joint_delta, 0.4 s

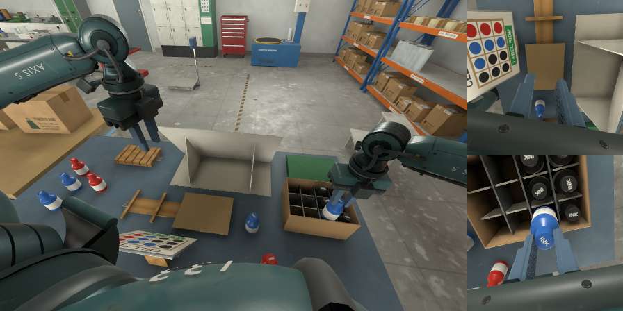R joints 90 36 -99 100 -92 81 -129, 462 -136 170, 0 0 -100, 23 -97 0, 23. L joints 116 82 -96 124 -76 104 -46, 330 348 324, 1 0 -100, 100 0 1, 27. Torso joints 452. Base. Head 23 43. Camera 106 32 585, 67 28 -68, 39 -92 0

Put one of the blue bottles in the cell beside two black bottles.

R441486460472445433500497 L498501498502498497500500 T502 B500500500
